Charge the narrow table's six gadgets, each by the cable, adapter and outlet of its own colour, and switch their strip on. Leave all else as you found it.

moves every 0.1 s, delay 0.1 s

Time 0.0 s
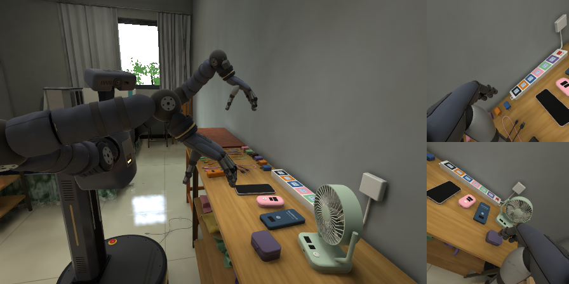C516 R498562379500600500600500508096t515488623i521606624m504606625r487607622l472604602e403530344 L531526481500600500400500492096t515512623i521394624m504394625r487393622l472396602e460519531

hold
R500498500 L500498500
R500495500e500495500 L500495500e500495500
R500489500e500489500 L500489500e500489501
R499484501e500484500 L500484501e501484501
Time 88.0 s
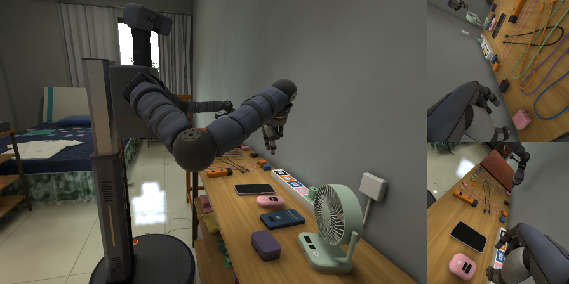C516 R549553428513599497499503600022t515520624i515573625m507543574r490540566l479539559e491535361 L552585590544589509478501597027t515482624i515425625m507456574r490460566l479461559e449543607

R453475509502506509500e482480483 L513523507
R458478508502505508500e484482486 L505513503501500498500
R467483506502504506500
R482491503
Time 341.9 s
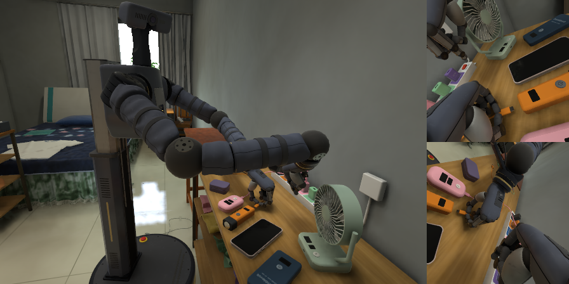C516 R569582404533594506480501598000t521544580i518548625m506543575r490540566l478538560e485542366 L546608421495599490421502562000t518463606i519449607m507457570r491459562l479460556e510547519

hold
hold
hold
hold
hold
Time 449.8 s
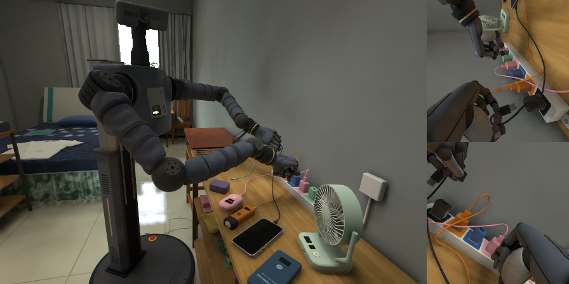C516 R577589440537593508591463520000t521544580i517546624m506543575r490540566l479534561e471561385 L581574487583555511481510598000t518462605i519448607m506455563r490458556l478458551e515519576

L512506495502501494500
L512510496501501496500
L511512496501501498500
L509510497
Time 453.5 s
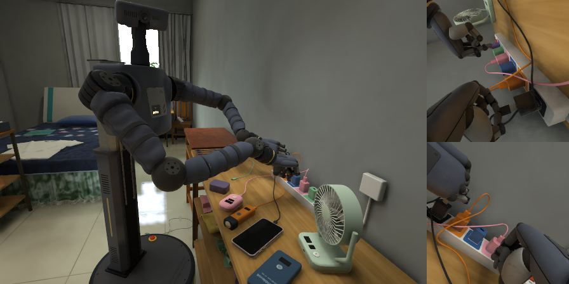C516 R577589440537593508591463520000t521544580i517546624m506543575r490540566l479534561e471561385 L588583483592536516480507598000t518462605i519448607m506455563r490458556l478458551e518530569

hold
L500502500
hold
hold
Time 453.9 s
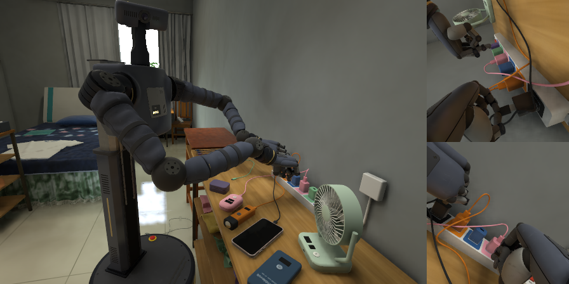C516 R577589440537593508591463520000t521544580i517546624m506543575r490540566l479534561e471561385 L588583483592536516480507598000t517462605i519448607m506455563r490458556l478458551e518530568

hold
hold
L498502501
L497502501
L497502501
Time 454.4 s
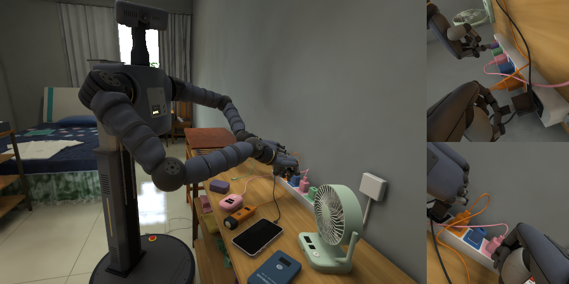C516 R577589440537593508591463520000t521544580i517546624m506543575r490540566l479534561e471561385 L588584484592536516480507598000t517462605i519448607m506455563r490458556l478458551e518531568

L497503501
hold
hold
hold
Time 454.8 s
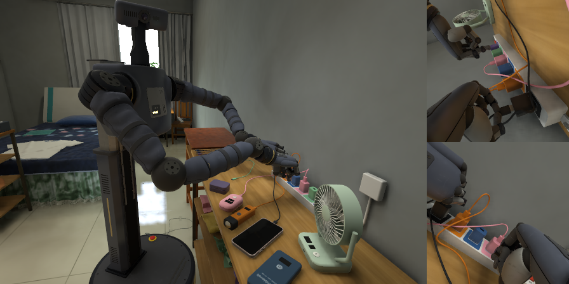C516 R577589440537593508591463520000t521544580i517546624m506543575r490540566l479534561e471561385 L587584484592536516480507598000t517462605i519448607m506455563r490458556l478458551e518531569

L500503500
L500505500
L500506500
L500508500
L500509501
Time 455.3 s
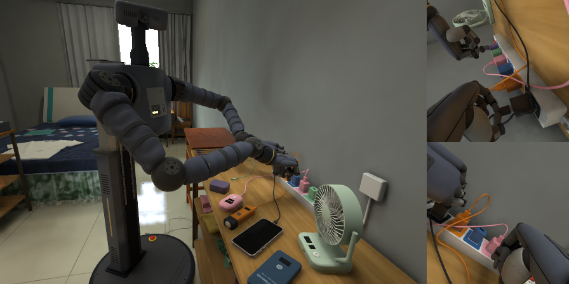C516 R577589440537593508591463520000t521544580i517546624m506543575r490540566l479534561e471561385 L587585484592535516480508598000t517462605i519448607m506455563r490458556l478458551e518532568

L499510501
L499511501
L499511501
hold
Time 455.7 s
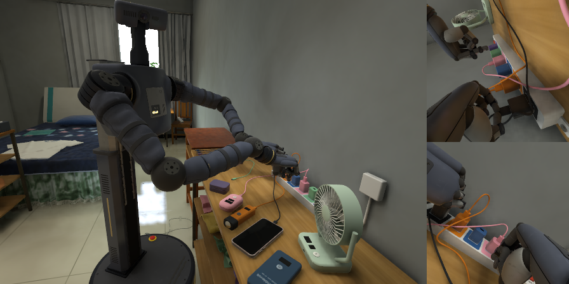C516 R576589440537593508591463520000t521544580i517546624m506543575r490540566l479534561e471561385 L587586483592535516480508598000t517462605i519448607m506455563r490458556l478458551e518533568

hold
L500506501t502492496i502508495m500500501r499500500
L500502500500501500500t501501501i500497499m500500502r500501504l501501503
L500500500t500511502i498486500m500501506r500502508l501503505
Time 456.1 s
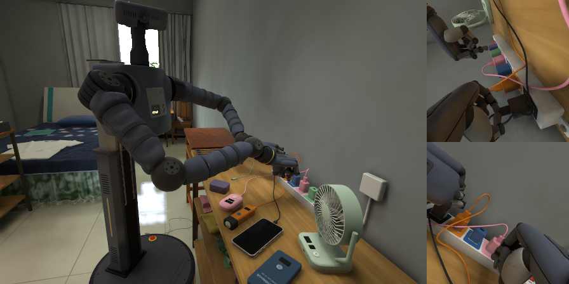C516 R577589440537593508591463520000t521544580i517546624m506543575r490540566l479534561e471561385 L587586484592535516480508598000t517462605i519448607m506455563r490458556l478458551e518532568

L500499500t500512500i498482500m500501506r500502508l500502504
Lt500514501i498484501
Lt500511501i499493501m500500506l500500502
Lt500505500r500500502
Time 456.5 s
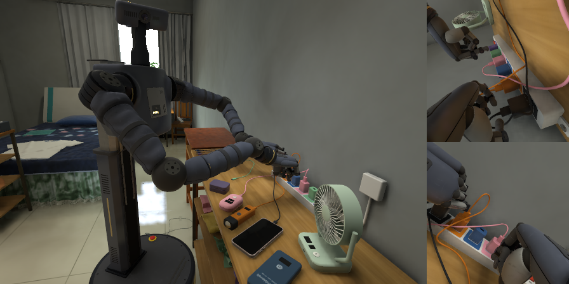C516 R577589440537593508591463520000t521544580i517546624m506543575r490540566l479534561e471561385 L587586484592535515481508598019t517476606i517429608m506456570r490460564l478461556e517532569

L499499499t500501500m500500504
L495497499l501500502
L491495498t500499500e501495501
L488494498
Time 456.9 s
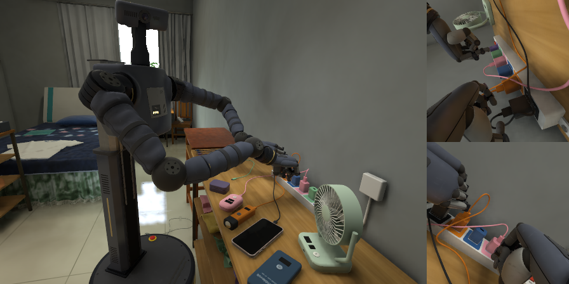C516 R577589440537593508591463520000t521544580i517546624m506543575r490540566l479534561e471561385 L585585483592535515481508598020t517477606i517429608m506456574r490460566l479461558e517532569

L487493498l500500501
L486493498
L484492498
L481490497500500502500
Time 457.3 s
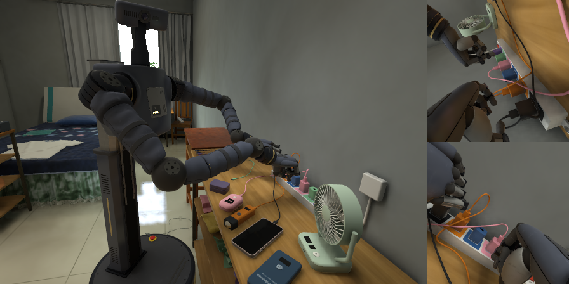C516 R577589440536593508591463520000t521544580i517546624m506543575r490540566l479534561e471561385 L579582482592535515481508598019t517477606i517429608m506456574r490460566l479461559e517531570

L481487497500499504500
L486486498499499508500
L491487498498500512500
L494488499498500513500
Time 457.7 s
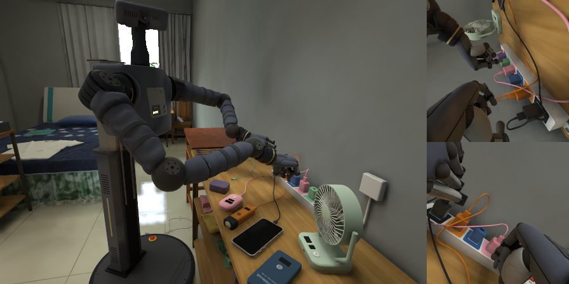C516 R577589440537593508591463520000t521544580i517546624m506543575r490540566l479534561e471561385 L573577481589543515480507598019t517477606i517429608m506456574r490460566l479461559e517528572

L494488499498500514500
L493487499498500514500
L493487499498500514500e501480503
L494488499497500514500e501479502
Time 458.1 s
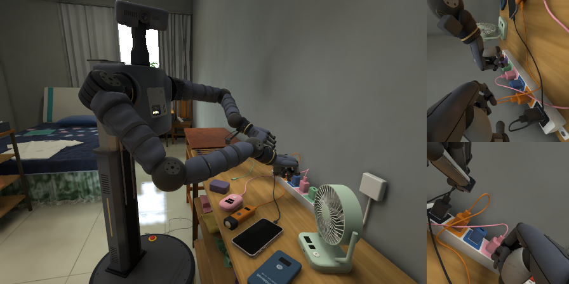C516 R577589440537593508591463520000t521544580i517546624m506543575r490540566l479534561e471562385 L569572481577562513478506597019t517477606i517429608m506456574r490460566l479461559e517519574

L494488499497500513500e500481502
L495489499498500512500e499487503
L495491499499500511500e500488501
hold
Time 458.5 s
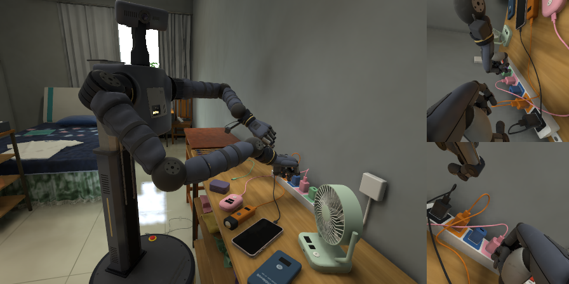C516 R577589440537593508591463520000t521544580i517546624m506543575r490540566l479534561e471561385 L567568480566574511478506597019t517477606i517429608m506456574r490460566l479461559e517514575

L499498500499500502500
hold
L500499500500500500500
hold
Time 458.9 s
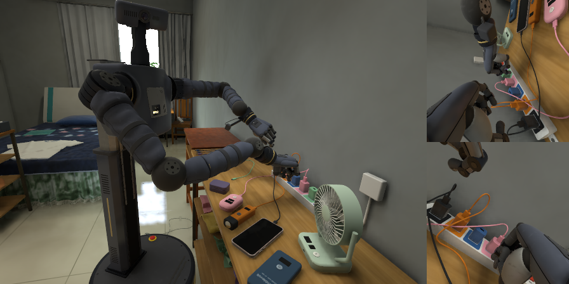C516 R577589440537593508591463520000t521544580i517546624m506543575r490540566l479534561e471561385 L566568480563577510477506597019t517477606i517429608m506456574r490460566l479461559e516512575

R500498500
R500489500
R500479500
R500476500
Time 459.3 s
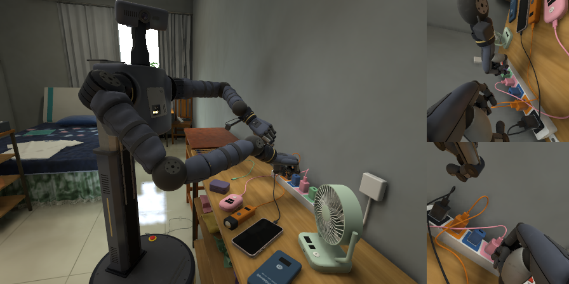C516 R577585440537593508591463520000t521544580i517546624m506543575r490540566l479534561e472560385 L566567480563577510477505597019t517477606i517429608m506456574r490460566l479461559e517512575

R500479500
R499488500
hold
R500500499
